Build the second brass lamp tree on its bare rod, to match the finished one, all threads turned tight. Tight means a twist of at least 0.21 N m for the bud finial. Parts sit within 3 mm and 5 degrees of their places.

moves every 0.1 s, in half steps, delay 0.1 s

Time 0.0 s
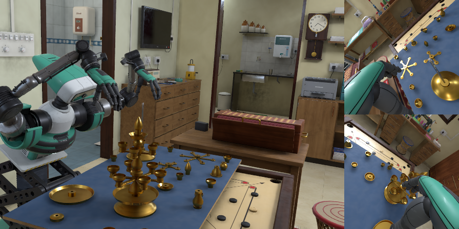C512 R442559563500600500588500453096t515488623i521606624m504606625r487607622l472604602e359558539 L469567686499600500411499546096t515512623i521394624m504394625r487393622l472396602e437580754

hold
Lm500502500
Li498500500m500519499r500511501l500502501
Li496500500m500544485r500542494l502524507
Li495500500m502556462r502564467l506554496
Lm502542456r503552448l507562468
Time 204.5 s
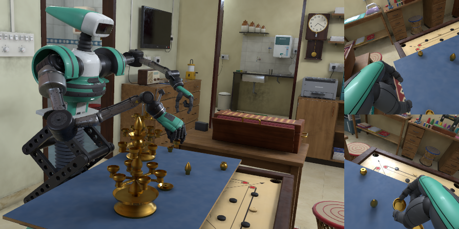C512 R508596592513593533594499465014t515527624i515567625m506545563r490543555l478542550e402580561 L517585696487593467407500536029t515483624i515423625m506457574r490460566l479461559e443523780

R469460571500458500500
R468460573500458500500
R468462575502458500500
R467462577502458502500
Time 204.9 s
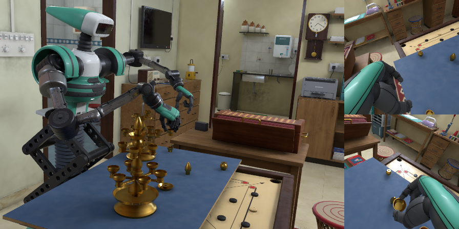C512 R501589607503594535600499494014t515527624i515567625m506545563r490543555l478542550e403578561 L517585696487593467407500536029t515483624i515423625m506457574r490460566l479461559e443523780

R467462581500458502500
R464462584500458500500
R461462590500460500500
R457464595500460500500
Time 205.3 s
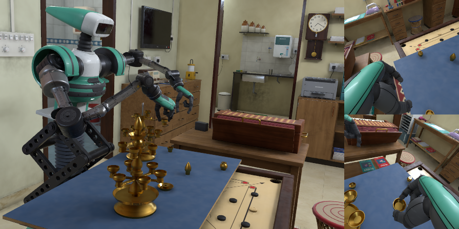C512 R494581624492594534597500523014t515527624i515567625m506545563r490543555l478542550e409577563 L517585696487593467407500536029t515483624i515423625m506457574r490460566l479461559e443523780

R457470595500462500500
R458482591502468500500
R466496575502478500500
R472512553502488500500
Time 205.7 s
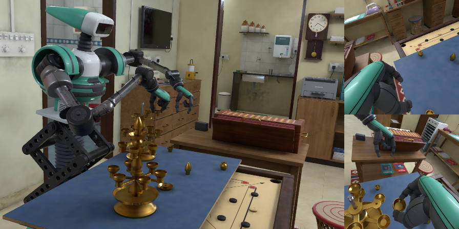C512 R485576643484594532589500545014t515527624i515567625m506545563r490543555l478542550e417576568 L517585696487593467407500536029t515483624i515423625m506457574r490460566l479461559e443523780

R483518531
R493512513500498500500
R500502502
hold
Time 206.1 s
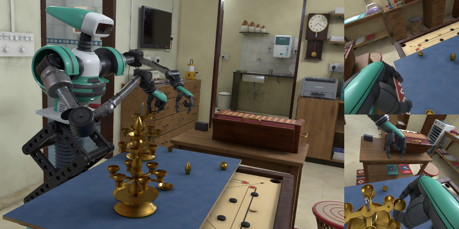C512 R482579648483594531587500549014t515527624i515567625m506545563r490543555l478542550e417578571 L517585696487593467407500536029t515483624i515423625m506457574r490460566l479461559e443523780

hold
R492500510502500500500
R485502521504500501500
R484504525
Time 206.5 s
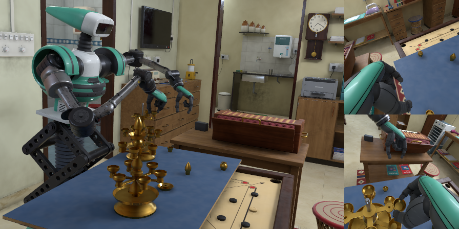C512 R481579650483593532587500549014t515527624i515567625m506545563r490543555l478542550e417578571 L517585696487593467407500536029t515483624i515423625m506457574r490460566l479461559e443523780

R488506520
R493508513502500500500
R497510505
R500510500
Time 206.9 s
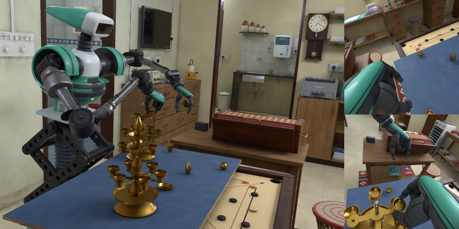C512 R479580653482593533587499549014t515527624i515567625m506545563r490543555l478542550e417580573 L517585696487593467407500536029t515483624i515423625m506457574r490460566l479461559e443523780

R498510498
R500510500
R500508500
R500504500
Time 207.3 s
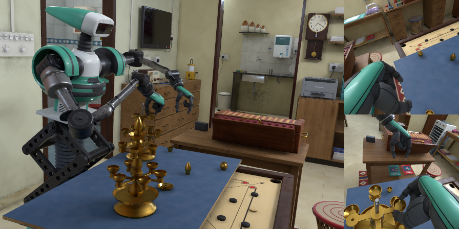C512 R479583653482593533587499549014t515527624i515567625m506545563r490543555l478542550e416581573 L517585696487593467407500536029t515483624i515423625m506457574r490460566l479461559e443523780

hold
hold
Rt500507498i501493498 L516510481t500503500i500497500
Rt501500500i500499500 L533520460
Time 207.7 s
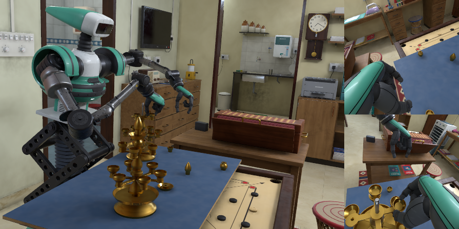C512 R479583653482593533587499549014t515527624i515567625m506545563r490543555l478542550e415581573 L518585695487593467407500536029t515483624i515423625m506457574r490460566l479461559e443523780

R502498498t500499500i500501500 L550532439500496500500
R503494497t500499500i500502500 L558536430500492500500
R501476486t499498500i500502500 L563540423500490500500
R496458471500502500500t500501500i500499500 L564542421500490498500
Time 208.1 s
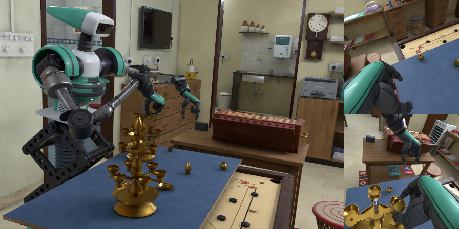C512 R480582653482593533587499549017t515525624i515569625m506545563r490543555l478542550e415581573 L528591683487593466406499533033t515486624i515420625m506457574r490460566l479461559e453545774

R492450443500510500500t500495500i500505500m500499502r500499501l500499501 L562544419500488498500
R488450420500518500500t500493500i500508500m500499505r500499502l501497503 L563544417500486498500
R486458401498524502500m500498507r500498506l500499504 L563544417500486498500
R484466394498526502500m500499507r500499504l500499503 L564544420501486496500e542538407
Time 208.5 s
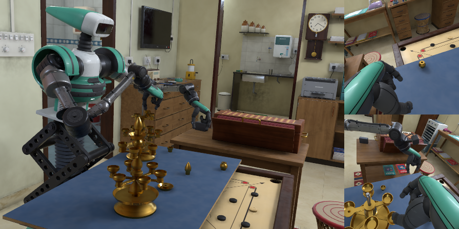C512 R478572640486593535591499541025t515520624i515575626m506544566r490542557l479540552e414577567 L541601667490593465403499526033t515486624i515420625m506457574r490460566l479461559e465563757

R480476392500528502500m500500506r500498507l500500506 L564546421501486496500e538528406
R480480392500530500500e428482444 L561546423500486498500e533522401
R478484391500532502500r500499505 L559550423500486498500e528516396
R478486391500534502500m500500501 L559550425500488498500
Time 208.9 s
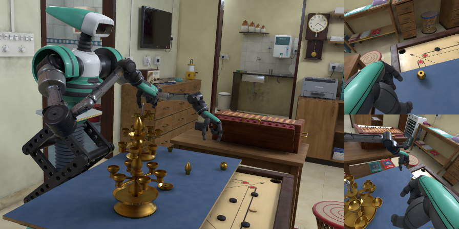C512 R475567618493593536598499522028t515517624i515577626m506543573r490540565l478539558e402574556 L554610651493593465401499517033t515486624i515420625m506457574r490460566l479461559e473570737

R478490391500536502500l501500501 L551548431501490496500
R478492391498536500500 L543546442501492496500
R478494391498534502500 L530540457
R478494391498534502500 L520532472
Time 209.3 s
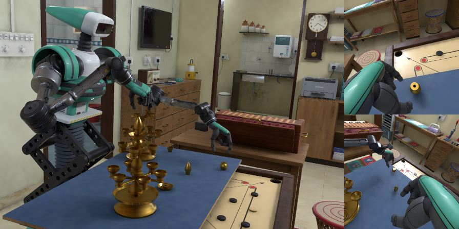C512 R471565596502593537600499497028t515517624i515577626m506543574r490540566l479539559e385570548 L563620638495593465401499511033t515486624i515420625m506457574r490460566l479461559e477570716

R478496391500532502500e431484489 L511518488
R478496391500530500500e437490497
R478498391500528500500e446496503
R480500393498524502500e456496503 L502500502500498500500
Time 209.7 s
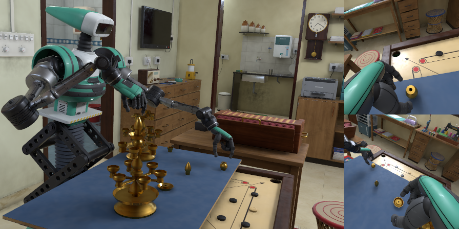C512 R466564574510593536597500475028t515517624i515577626m506543574r490540566l479539559e370566545 L565624635496593465401500511033t515486624i515420625m506457574r490460566l479461559e477570709

R479500404498518502500e470502506
R484500419498512502500 L500500500
R490500451500506500500
hold
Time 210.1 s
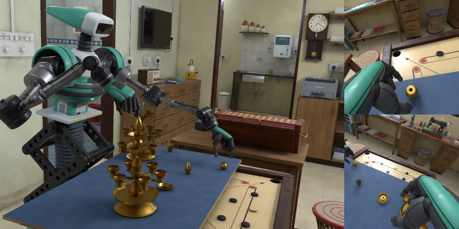C512 R463564555513593533593500464028t515517624i515577626m506543574r490540566l479539559e363566546 L565624635496593465401500510033t515486624i515420625m506457574r490460566l479461559e477570709

hold
hold
R500500500
L499508494500498500500t500498500i500501500
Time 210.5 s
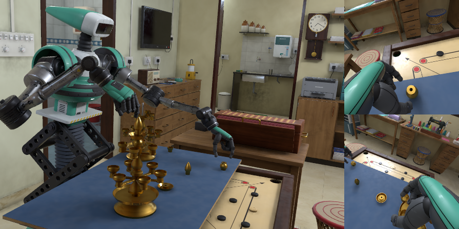C512 R463564554513593534593500463028t515517624i515577626m506543574r490540566l479539559e363567547 L565624635496593465401500510033t515486624i515420625m506457574r490460566l479461559e477570709

L501526484500494500500t501493499i501506499r500500499
L500538480500492500500t500497500i500502500r500500501
L500538482500490500500t500496500i500504500r499500500
R500500500 L499532487500492500500t500491499i500508499m500500498r500500498l500499498
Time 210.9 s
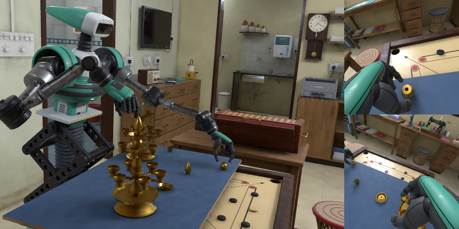C512 R463564554513593533593500463028t515517624i515577626m506543574r490540566l479539559e363567547 L565629632497593464400500506027t515482624i515424625m506457574r490460566l479461559e477570705

L500524492t500496500i500504500m500500501r500501500l500499500
L501516496500498498500t500497500i500504500m500500501r500500501l500500501
L500508498t500498501i500497501
hold
